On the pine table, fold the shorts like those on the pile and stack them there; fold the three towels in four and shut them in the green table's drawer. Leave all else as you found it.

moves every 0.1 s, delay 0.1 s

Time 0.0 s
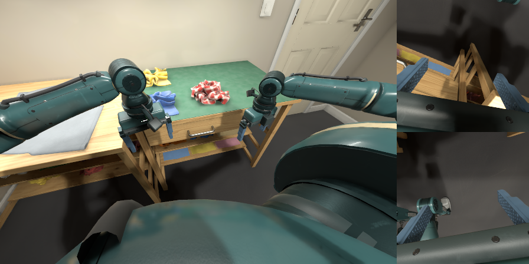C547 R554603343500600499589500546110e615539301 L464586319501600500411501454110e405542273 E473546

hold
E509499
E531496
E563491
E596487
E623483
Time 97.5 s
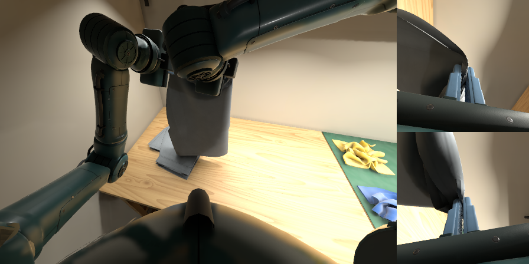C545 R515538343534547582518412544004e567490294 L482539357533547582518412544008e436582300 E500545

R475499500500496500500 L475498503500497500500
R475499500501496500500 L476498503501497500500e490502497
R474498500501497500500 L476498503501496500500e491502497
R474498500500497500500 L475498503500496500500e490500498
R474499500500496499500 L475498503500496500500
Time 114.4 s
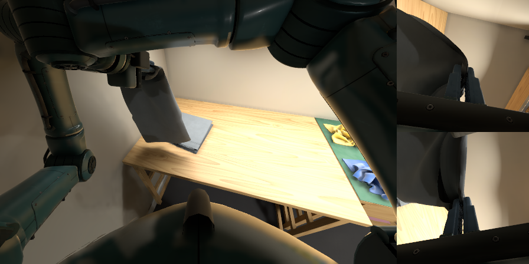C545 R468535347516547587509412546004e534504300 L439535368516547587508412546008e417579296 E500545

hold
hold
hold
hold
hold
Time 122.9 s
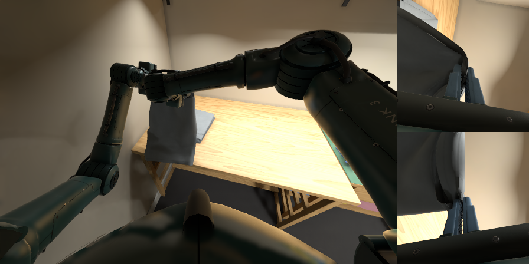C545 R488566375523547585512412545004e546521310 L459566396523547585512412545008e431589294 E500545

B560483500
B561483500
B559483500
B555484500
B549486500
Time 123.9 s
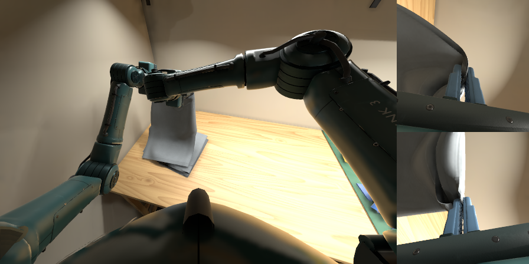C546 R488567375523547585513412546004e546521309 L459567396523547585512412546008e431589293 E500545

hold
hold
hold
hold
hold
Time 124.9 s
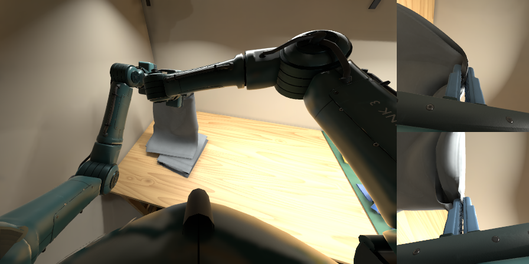C545 R488567375523547585512412545004e546521309 L459567396523547585512412545008e431589293 E500545

hold
hold
hold
hold
hold
hold
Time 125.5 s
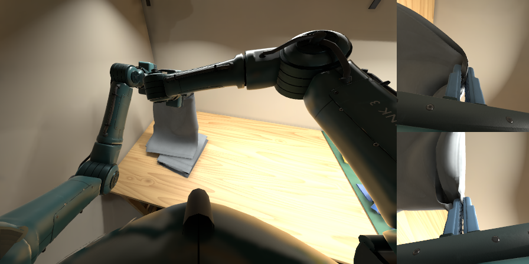C545 R488567375523547585512412545004e546521309 L459566396523547585512412545008e431589293 E500545

hold
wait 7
R501501502 L501501502
R502503504500501500500 L503503505500501500500
R503506506501502500500 L505505509501502500500
R504507508501502499500 L506507511501502500500
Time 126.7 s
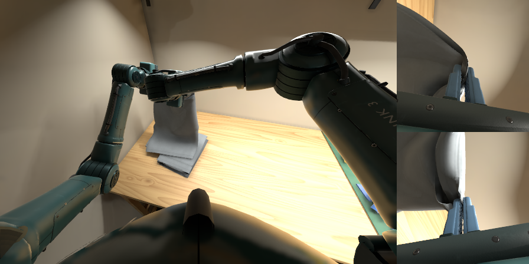C545 R489568377525547585513412545004e545523310 L460568399525547585513412545008e431588294 E500545

R504507509501503499500 L506508512501502499500
R504507509 L507507512501502499500
R505507509500502500500 L507507511501503500500
R505506509501503500500 L506507511501503500500
R504507508501503500500 L506507511500502500500
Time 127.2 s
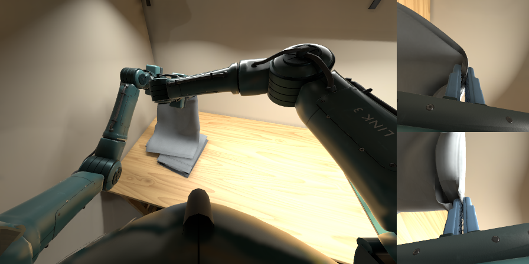C545 R491572382529546584515411543004e543527310 L464572405529546584515411543008e433586296 E500545

R504507508500502499500 L506507511500502500500
R504507509501502499500 L506507512501502500500
R504507509501503500500 L506507512501503499500
R504507509501503500500 L506507511501503499500
R504507509501502500500 L506507511501502500500
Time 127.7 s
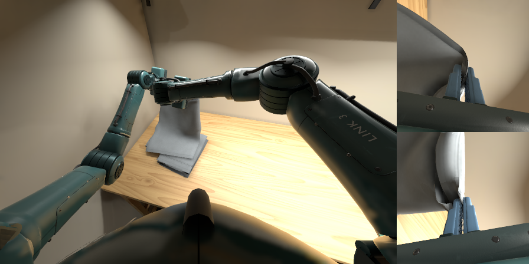C545 R494576387534545583517411541004e540531310 L467576412534545583516411542008e435583299 E500545

R504507508500502500500 L507507512501502500500
R505507508500503499500 L507507512501502500500
R505507509501503499500 L506507511501502500500
R504507508501502500500 L505507510501503500500
R503505506 L504504508
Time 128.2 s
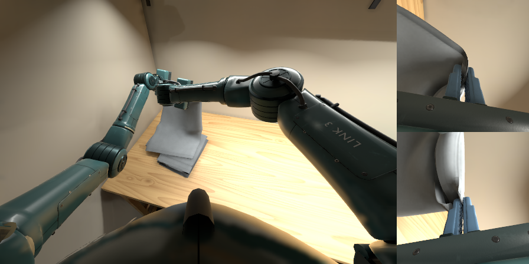C545 R496581392538544581518410540004e537536310 L471581418538544582518410540008e438578302 E500545

R502502504500501500500 L503503505
L501501503
hold
hold
R500500499
hold
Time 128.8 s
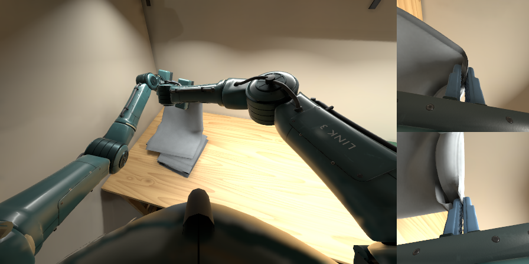C545 R496581393538544581519410540004e536537309 L472581419538544581519410540008e439576303 E500545

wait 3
R502501501501501499500 L502500501501501500500
R504503502 L504501502
R505505503501501500500 L506503504501501499500
R507506504502501500500 L508504505501501499500
R508507504502501499500 L508504505502502499500
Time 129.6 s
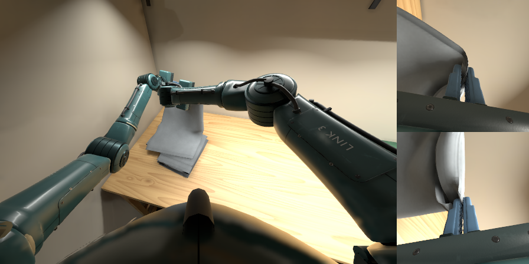C545 R498583394540543581519410538004e536539310 L474583421540543581519410539008e440575304 E500545

R508508504501502499500 L508503505
R507507504502502499500 L508503505502501500500
R507507504502502499500 L508503505502501499500
R508507503501502499500 L508504505502502499500
R508507504501501499500 L508503505502502499500
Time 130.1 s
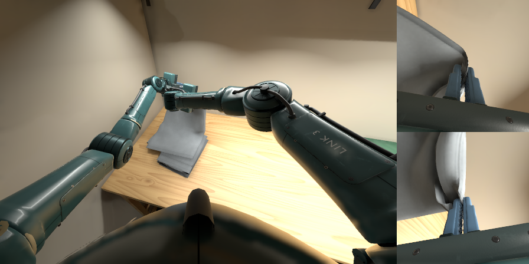C545 R502587397543540581519408535004e536542309 L479585423543540581518408535008e443572305 E500545

R508507504502501499500 L508504505502502499500
R507507504502502499500 L508503505
R505505503 L506502504501501500500
R503503501 L503501502
R502501500
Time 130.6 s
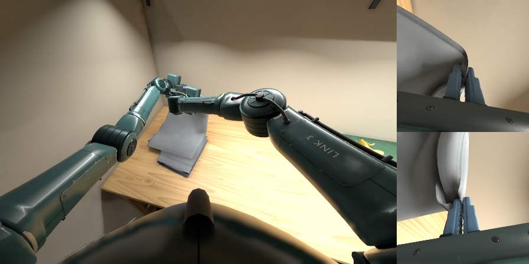C545 R506591399545537581518407533004e536545309 L483587426546538580519408533008e447567307 E500545

hold
hold
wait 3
R501503499 L499503499
R502506499500500500500e500500500 L499507497500499500500
R502510498499499501500e502499501 L498511494499498500500
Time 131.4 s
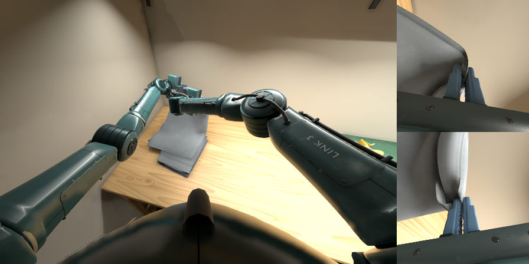C545 R507592399545537581518407533004e536545309 L483589425545538580519408534008e446569307 E500545

R502512497498498501500 L496513492499498501500
R503513496497498501500 L496514491498498501500
R502514495497499501500 L496514490498498501500
R502513495498499501500 L496514490498498501500
R501513494498498501500 L496515489498498501500
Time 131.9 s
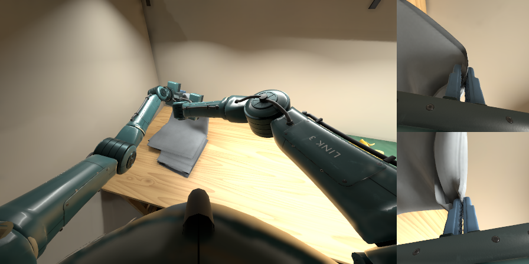C545 R507600396542542580519409538004e539547310 L480596420541542581519409538008e444578302 E500545

R501512495497498501500 L496513489498498502500
R501512495497499501500 L495513489498498502500
R499512494497499502500 L495512488497499501500
R498511493497499502500 L495512487497499501500
R498510492497499501500 L495511486497499501500
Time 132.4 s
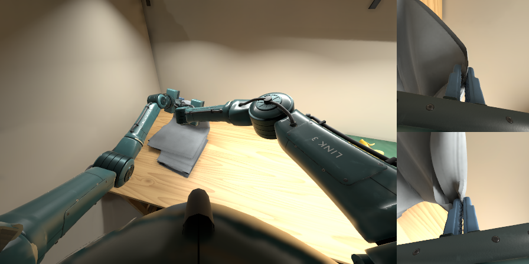C545 R507606393538548579521412543004e542548310 L478603414538547580520412543008e441586297 E500545

R498510491497499501500 L495510486497499501500e498512490
R497509491497500501500 L495509486497500502500e498511490
R497508490497500501500 L495509486497500502500e496511491
R496508489497499501500 L494509485497499501500
R496507489497500502500 L494508484497499501500
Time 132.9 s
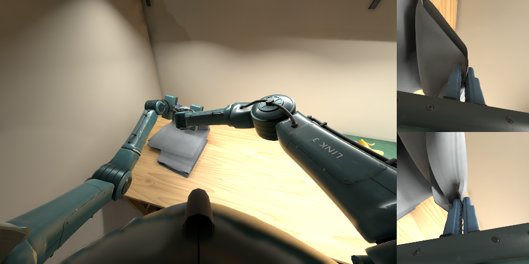C545 R506612388536553577522415548004e544549311 L475609405535553577522415548008e439593291 E500545

R496508488497500502500 L494507485497500501500
R496508487497500501500 L494507485497500502500
R496508487497500501500 L494508485497500502500
R496508487497499501500 L494507485497500501500
R496508488497499501500e501498500 L494508485496499501500
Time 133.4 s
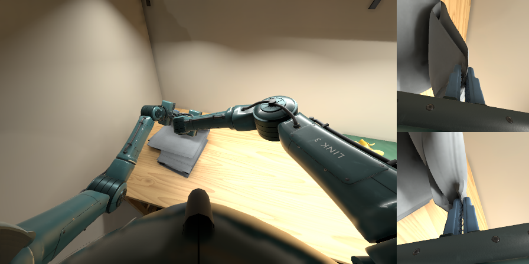C545 R503616381534558574524419553004e545550311 L471613397533558575524418553008e435598285 E500545

R496508488496500501500 L494507485496499501500
R495507488496500501500 L494508485497500501500
R495508487497500502500 L494509486497500501500
R496509488497500502500 L494509486497499502500
R497510488497499501500 L494509485497499502500
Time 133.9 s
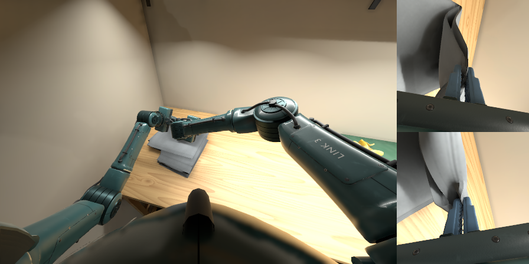C545 R501621374531563571526423558004e546551311 L468618389531563571525422558008e432602279 E500545

R497510489497500501500 L495509486497500501500e498507491
R496510489496500501500 L494511486496500501500
R495509489496500501500 L494511487496500502500
R496509489497500501500 L494510487497500502500
R496510489497500502500 L495510486497500501500
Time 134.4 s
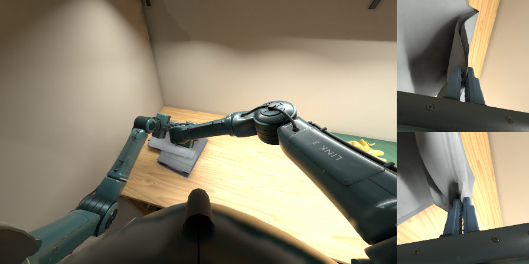C545 R498626368530568567527427563004e546554310 L465623381529568568527427562008e430605274 E500545

R496511489496500502500 L495511486496500501500
R496510489496500501500 L494511487496500502500
R496510489497500501500 L494511487497500502500
R496510489497500501500 L494511487497500501500
R496510490496500501500e497503499 L495512487496500501500
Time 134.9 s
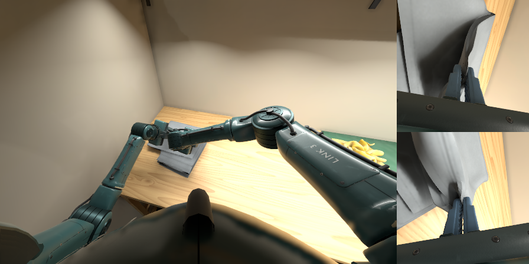C545 R496632362527573563529432567004e545557310 L462630374527572563529431567008e427608268 E500545

R496511490496500501500e496501499 L495512487496500501500
R496511490497501502500e499505498 L495513487496500502500
R495511489497500502500e499507498 L494512488497500502500
R496511489497500501500 L494512487497501501500
R495511490496500501500 L495512487496500501500
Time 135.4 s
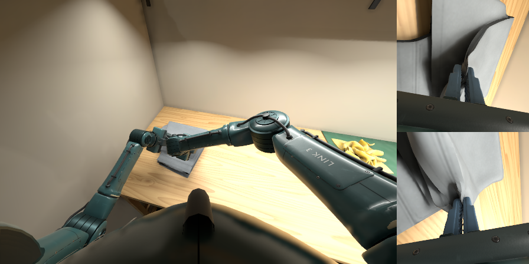C545 R493638356525577558531437571004e544560309 L459637367525577559531436571008e425609263 E500545

R495510490496500501500 L495513488496500502500
R496511490497500501500 L495513488497500502500e500503493
R496510490497500502500 L495512489497500501500e500503493
R497507493 L496509491497500501500
R498505495498500501500 L497506494
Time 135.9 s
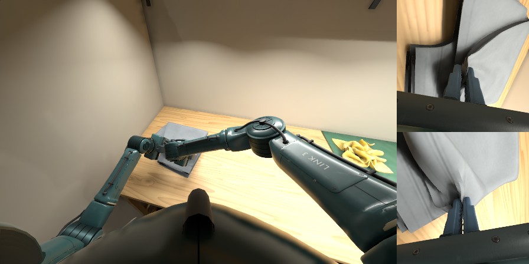C545 R491643351523581554533442574004e543563307 L456643361523581554532441574008e424610259 E500545

hold
hold
R500500500
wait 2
R500501500498500500500 L500500500497500501500
R499501499496500501500 L500500500495500502500
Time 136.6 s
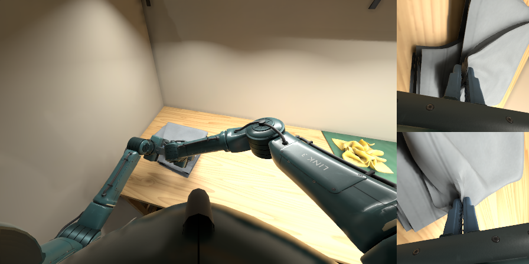C545 R491644350523582552533443576004e543563307 L456644360523582553532443575008e424610260 E500545

R499501498494500503500 L499501500493500503500
R499501498492500504500 L499501500492500504500
R499501498491500504500 L499501500491500504500
R500501498491500504500 L499501500490500504500
R499501498492500504500 L499501500491500504500
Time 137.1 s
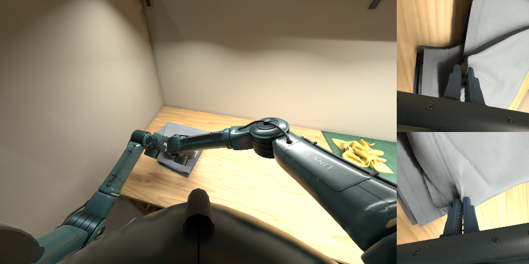C545 R490644349517590539536457583004e546563308 L456644360517590539536457583008e425607267 E500545

R499501498492500503500 L499500500491500504500
R499501497491500503500 L499500499491500504500
R499501497491500504500 L499501499491500504500
R499501498494500503500 L499501500493500504500
R499501499496500502500 L500500500496500502500
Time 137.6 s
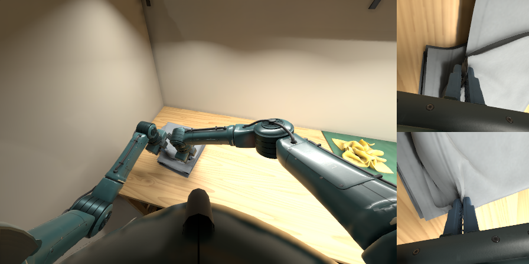C545 R489645348511596526538472588004e548564308 L456645360511596525538473588008e428604275 E500545

R500500499 L500499500498500501500
hold
hold
R500500500
R500500500500500500524 L500501500499500500520
hold
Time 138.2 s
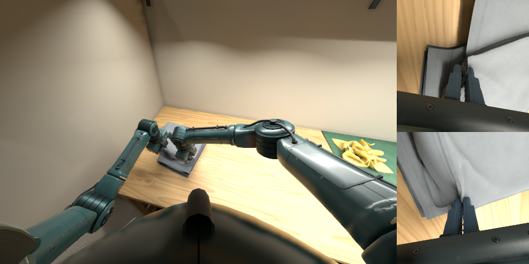C545 R489645348511596524539474588006e548564308 L456645360510597523539475589008e428603276 E500545

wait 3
L500500500
hold
hold
R500501500
L500501500
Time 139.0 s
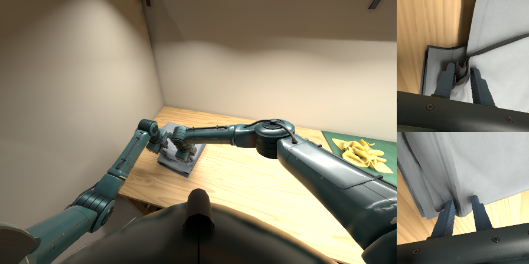C545 R489645348511597524539474588028e548564308 L456645360510597522539475589028e428603277 E500545

R500501500
R500501500 L500501500
R500501500 L500501501
R500501500 L500502501
R500501500
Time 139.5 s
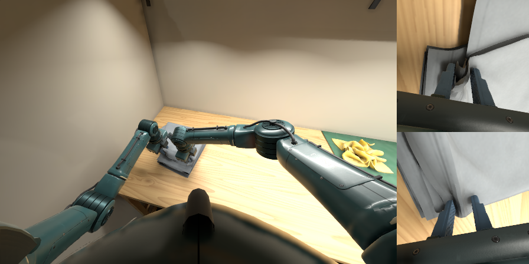C545 R490645348511597524539474588028e548565308 L456646360510597522539475589028e428603277 E500545

R500501501 L500501500
R500501501 L500501500
R500501500 L500502500
R500501500
hold
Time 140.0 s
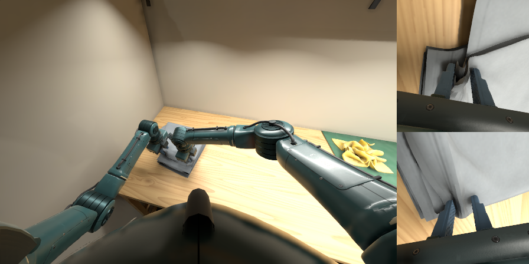C545 R490646348511597524539474588028e548565308 L456646360510597522539475589028e428603277 E500545

hold
R500500500499500500508 L500500500500500500508
R499501498498500501500 L500501498498500501500
R498501497496500502514 L499501497496500502512
R499501496495500502500 L498501497496500502500
R499501496495500502508 L498501496496500502508
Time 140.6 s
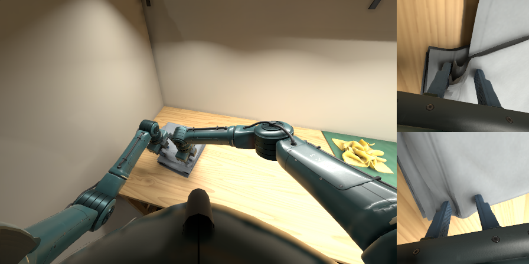C545 R489646347509598520539478589045e548566307 L456647360508598519539479590044e429602278 E500545

R498501496495500502500 L498501495495500502500
R498501496494500502508 L498501496495500502508
R498500496494500503500 L498501496495500502500
R498500496495500503508 L498500496496500502508
R499501496 L498501496497500501500
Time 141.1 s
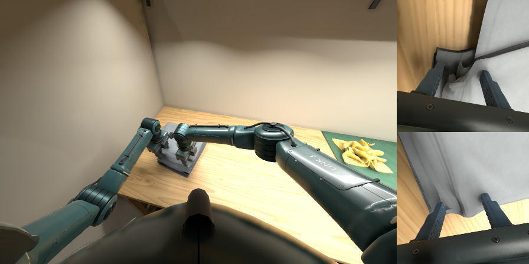C545 R488647345504599509540490591065e549567307 L454647357505599510540489591064e430601280 E500545

R499501496499500500508 L498501496499500501508
R498501496 L498502496
R498501496 L499502496500500500500
R499501498 L499501498
hold
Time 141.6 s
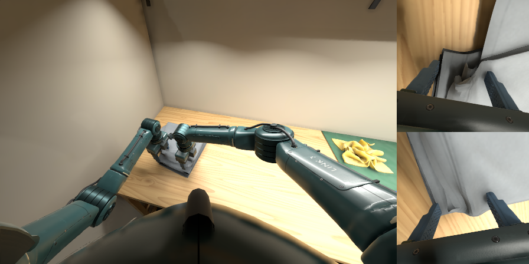C545 R487647343504600507540492591076e549567307 L454648355504600508540491591076e429601279 E500545

hold
R499500499 L498500499
R499500497 L497500497
R498500495 L496500496
R498500495 L495499495
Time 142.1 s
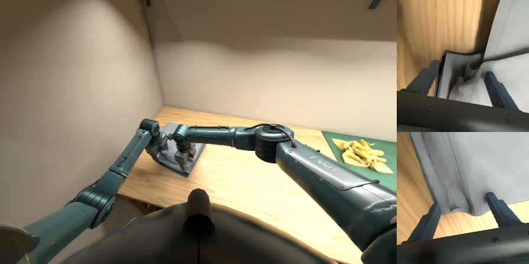C545 R487647341504600508540492591076e549567307 L452648354504600509540491591076e428602278 E500545

R498500495 L495499494
R498500494 L495500494
R497500494 L495500494
R497501494 L495500494
R497501493 L496501493
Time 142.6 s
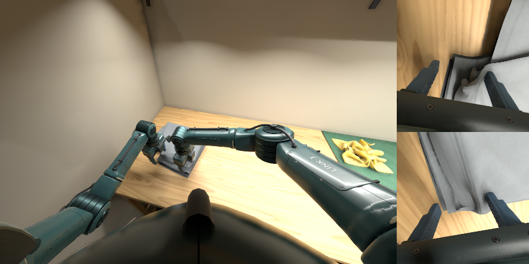C545 R485647338504600508540492591076e549568307 L450647351504600509540491591076e425603275 E500545

R497500493 L496500493
R498500494 L496500493
R498501494 L497501493
R498501494 L497501493
R497501494 L497501493
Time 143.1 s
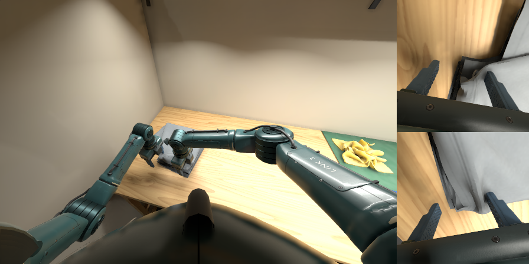C545 R484648335504600508540491591076e549568306 L448647347504600509540491591076e423605272 E500545

R497501494 L497501493
R497501494 L497502493
R498501496 L498501495
R499501497 L499501496
R499500499
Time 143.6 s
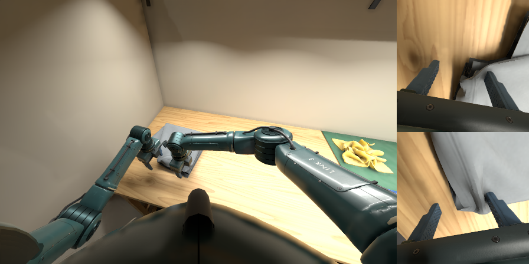C545 R483648332504600508540492591076e548569306 L447648344504600509540490591076e421606269 E500545

hold
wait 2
R500498500 L500498500
R500496500 L500495500
R501493501 L500491501
R501492501 L500488501
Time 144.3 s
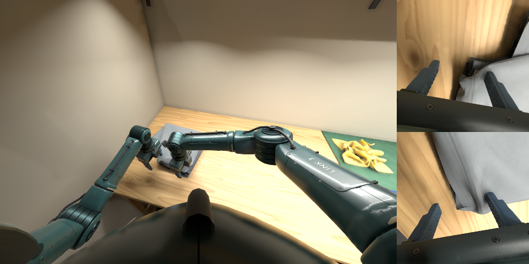C545 R483647332504600508540492591076e549568306 L447646344504600509540491591076e421605269 E500545

R500492501 L500488501
R500491500 L501488501
R500490500 L501487501
R500491500 L500488499
R499494497 L498492495
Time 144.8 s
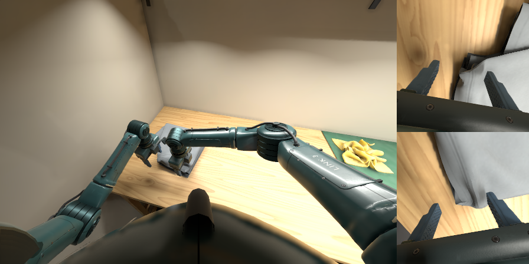C545 R483642333504600508540492591076e550566307 L447639344504600508540491591076e420604271 E500545

R497497494 L496496491
R497498493e498497501 L495498489
R497499493e498496501 L495500490
R498502496 L497504493
R499506499 L499508498
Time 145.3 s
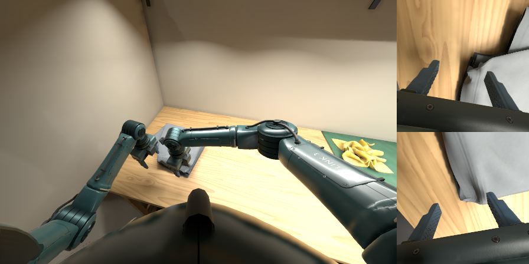C545 R482640330504600508540492591076e550565308 L445638340504600509540491591076e418605267 E500545

R501508501 L501510501
R502509503 L502511503e506503500
R502509504 L502511505
R502508504 L502511506
R502508505 L502510506
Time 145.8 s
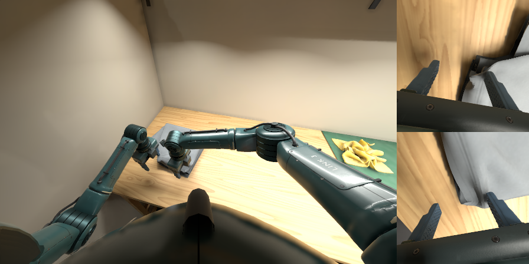C545 R482645331504600507540492591076e549567307 L445644341504600508540491591076e420606267 E500545

R502508505 L503510506
R501505504 L502507505
R501503502 L501504503
L501502502
hold
